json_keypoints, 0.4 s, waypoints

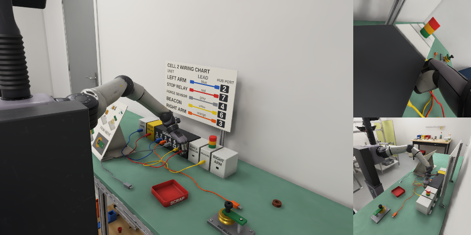R 155 -661 43, 0 -11 -99, -99 -13 1, 4, tips 4 32 102, 17 50 105, 3 48 106, -11 49 102. Base. Camera -658 47 585, 74 -60 -32, -62 -79 4
{"arm": {"points": [154.6, -648.4, 161.9, 166.9, -659.5, 42.4, 143.1, -662.6, 42.7], "thumb": [4.2, 32.3, 102.5], "index": [16.5, 49.7, 105.2], "middle": [2.7, 48.1, 105.7], "ring": [-11.0, 48.5, 102.3]}, "base": [0.0, 0.0, 0.000]}

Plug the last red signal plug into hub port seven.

{"arm": {"points": [154.3, -649.3, 159.7, 164.6, -660.2, 40.2, 144.8, -662.7, 40.4], "thumb": [14.8, 57.2, 91.3], "index": [16.5, 34.2, 98.3], "middle": [3.8, 39.8, 101.3], "ring": [-10.1, 44.5, 100.8]}, "base": [0.1, -0.5, 0.000]}
